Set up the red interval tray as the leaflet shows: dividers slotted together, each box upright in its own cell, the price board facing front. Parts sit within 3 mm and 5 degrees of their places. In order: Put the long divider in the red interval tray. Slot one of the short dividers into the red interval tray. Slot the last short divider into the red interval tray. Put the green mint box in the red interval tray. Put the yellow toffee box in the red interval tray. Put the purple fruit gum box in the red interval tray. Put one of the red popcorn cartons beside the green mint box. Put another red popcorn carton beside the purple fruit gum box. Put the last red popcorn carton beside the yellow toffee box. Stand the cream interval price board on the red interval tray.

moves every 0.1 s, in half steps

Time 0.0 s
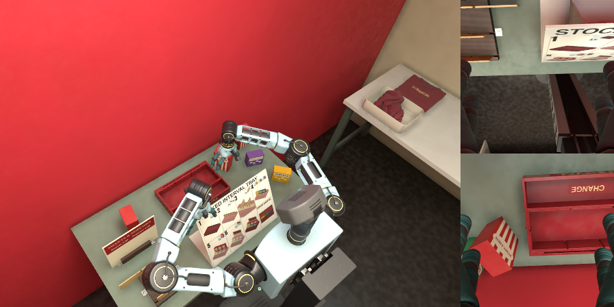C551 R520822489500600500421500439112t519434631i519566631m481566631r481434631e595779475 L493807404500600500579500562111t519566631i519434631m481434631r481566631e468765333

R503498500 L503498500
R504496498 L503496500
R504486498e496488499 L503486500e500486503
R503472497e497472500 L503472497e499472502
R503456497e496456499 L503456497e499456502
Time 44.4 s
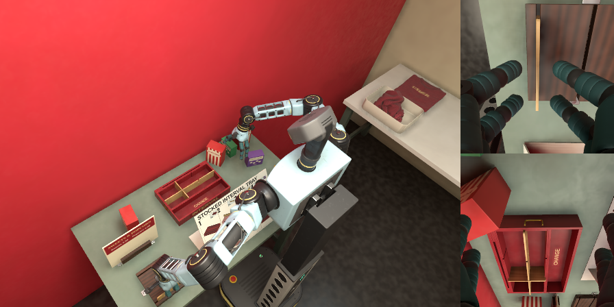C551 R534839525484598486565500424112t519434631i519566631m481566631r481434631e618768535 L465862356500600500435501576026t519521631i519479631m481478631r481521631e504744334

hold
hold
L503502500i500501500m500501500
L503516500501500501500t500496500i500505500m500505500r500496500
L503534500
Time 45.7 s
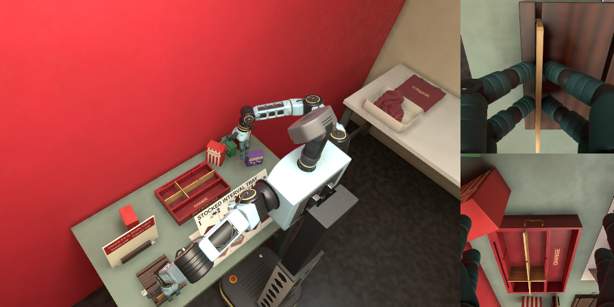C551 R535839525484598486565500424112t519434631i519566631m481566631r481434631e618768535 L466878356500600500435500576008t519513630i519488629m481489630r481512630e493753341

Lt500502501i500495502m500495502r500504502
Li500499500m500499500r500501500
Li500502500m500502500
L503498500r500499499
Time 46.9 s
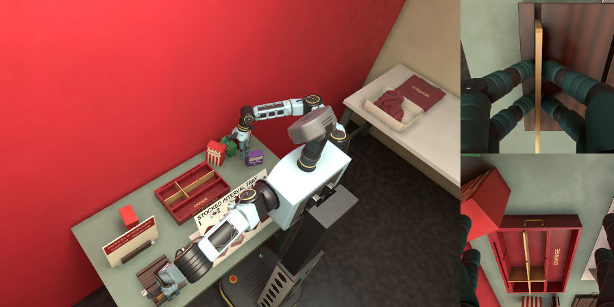C551 R534839525484598486565500424112t519434631i519566631m481566631r481434631e618768535 L465878356500600500435500576002t519510631i519491631m481491631r481511631e493753341

Lt500499500i500505500m500505500
Lt500495498i500507497m500507497r500494498
Lt500483491i500525485m500525485r500476486
Lt500473482i500537470m500538470r500463471
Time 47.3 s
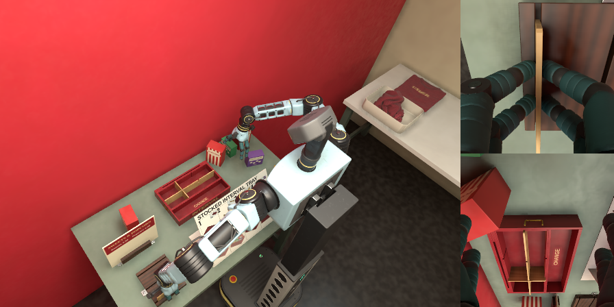C551 R534839525484598486565500424112t519434631i519566631m481566631r481434631e618768535 L465878356500600500435500576000t519508631i519493631m481493631r481508631e493753341

Lt500469478i500541464m500541463r500459464
L503496500t500470479
L503482500t500471480
L503462503m500540464r500460466
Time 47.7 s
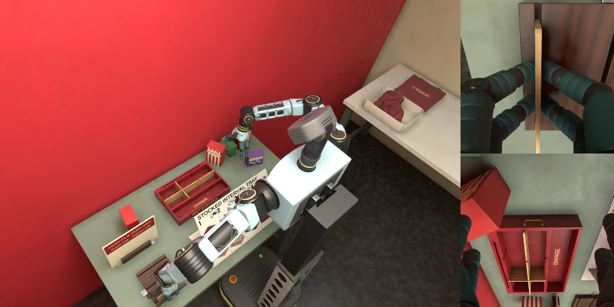C551 R534839525484598486565500424112t519434631i519566631m481566631r481434631e618768535 L465877356500600500435500576000t519507630i519494630m481494631r481507630e494753340

L502434510500498500500e544466468
L502410518500494500500
L500400541500486500500
L499400565500480500500
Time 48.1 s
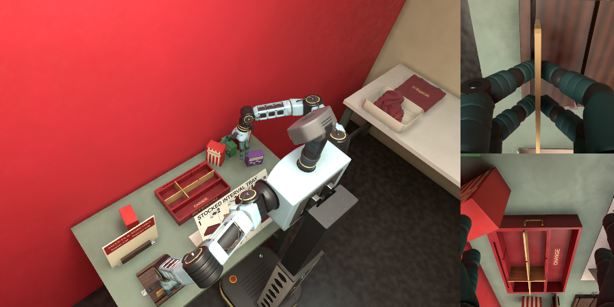C551 R534839525484598486565500424112t519434631i519566631m481566631r481434631e618768535 L465865359500600500433500574000t519507630i519494630m481494631r481507630e501746335

L497416593500472500500
L498436613500466500500
L500458626501460499500
L501476633501458499500
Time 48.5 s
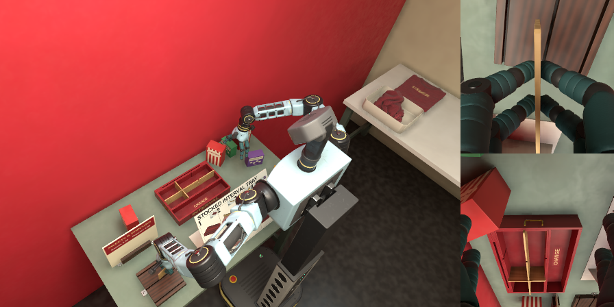C551 R534839525484598486565500424112t519434631i519566631m481566631r481434631e618768535 L464853376500600500420500561000t519507630i519494630m481494631r481507630e502745335

L505488634500458500500
L508496637500458500500
L511500637501456501500
L514504637501456501500
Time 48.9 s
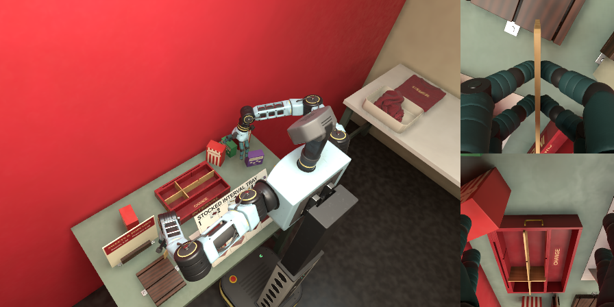C551 R534839525484598486565500424112t519434631i519566631m481566631r481434631e618768535 L465852399500600500408500539000t519507630i519494630m481494631r481507630e491752343

L517504637501456501500
L518504635500456500500
L521502635500456500500e441546595
L524502635500456500500e448544602
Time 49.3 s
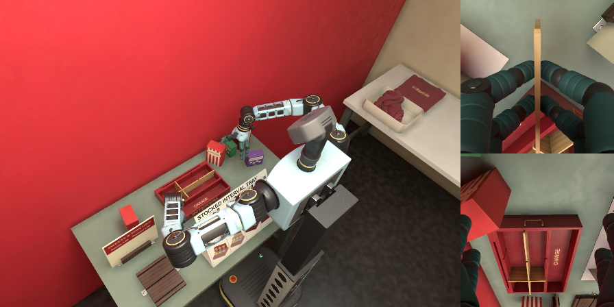C551 R534839525484598486565500424112t519434631i519566631m481566631r481434631e618768535 L467853422500600499401500514000t519507630i519494630m481494631r481507630e481761356

L527502635501458501500e455542609
L531504633501458501500e464542611
L534504633501458501500e472540617
L535502632501456501500
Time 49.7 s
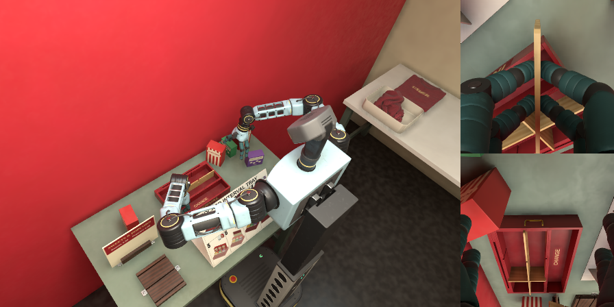C551 R534839525484598486565500424112t519434631i519566631m481566631r481434631e618768535 L471854445500600499401500490000t519507630i519494630m481494631r481507630e474768375

L538502632501456501500
L541502629503456500500
L543504629503458500500
L545504627501458501500
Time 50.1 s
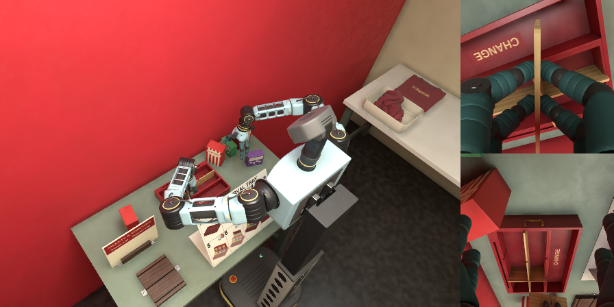C551 R534839525484598486565500424112t519434631i519566631m481566631r481434631e618768535 L477855467500600500406500465000t519507630i519494630m481494631r481507630e473774395

L546504626501458501500
L547504622501458501500
L546510609501462501500
L542520592501468501500
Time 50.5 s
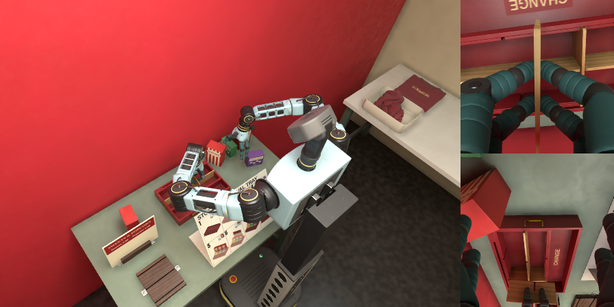C551 R535839525484598486565500424112t519434631i519566631m481566631r481434631e618768535 L485856488500600499418500443000t519507630i519494630m481494631r481507630e479779415

L530530564501478501500
L518536536503488500500
L506530514
hold
